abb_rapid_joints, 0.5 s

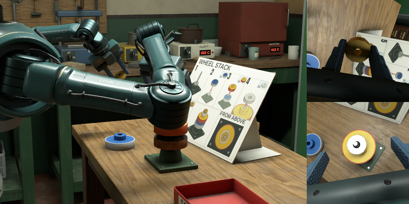R joints 77 33 -62 114 -114 82 37, 488 -35 234, 46 40 -79, 62 -78 -4, 110. L joints 91 76 -82 125 -119 81 139, 478 346 217, 59 17 -79, 80 -8 59, 40. Torso joints 380. Base. Camera -119 -1277 513, 40 89 -22, 91 -41 0
T_ROB_R: MoveAbsJ [76.7,33.4,-62.3,114.4,-114.0,81.7,37.4], vmax, fine, tool0;
T_ROB_R: g_MoveTo 110.0;
T_ROB_L: MoveAbsJ [91.1,75.5,-81.7,124.8,-119.0,81.3,138.8], vmax, fine, tool0;
T_ROB_L: g_MoveTo 40.1;
Set_torso [380.0];
Set_base [0.0,0.0,0.0];

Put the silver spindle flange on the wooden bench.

T_ROB_R: MoveAbsJ [78.8,29.8,-67.1,111.9,-116.8,80.6,38.9], vmax, fine, tool0;
T_ROB_L: MoveAbsJ [91.2,75.5,-81.6,124.8,-118.9,81.3,138.7], vmax, fine, tool0;
T_ROB_L: g_MoveTo 0.4;
Set_base [-0.2,0.0,0.0];
